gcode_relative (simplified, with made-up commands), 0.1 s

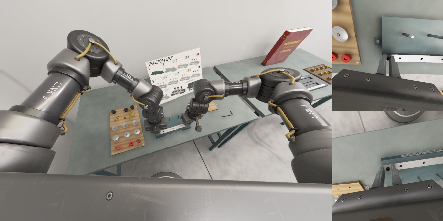R 466 -124 43, 12 5 -99, -41 91 0, 18. L 401 62 41, 0 -3 -100, 17 -99 3, 9. Base. Camera 123 2 647, 59 2 -81, 3 -100 0

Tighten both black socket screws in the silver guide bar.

T1 G91 G1 X0.0 Y0.0 Z0.0 A0.0 B0.0 C0.0 S20.3
T2 G91 G1 X0.0 Y0.0 Z0.0 A0.0 B0.0 C0.0 S24.1
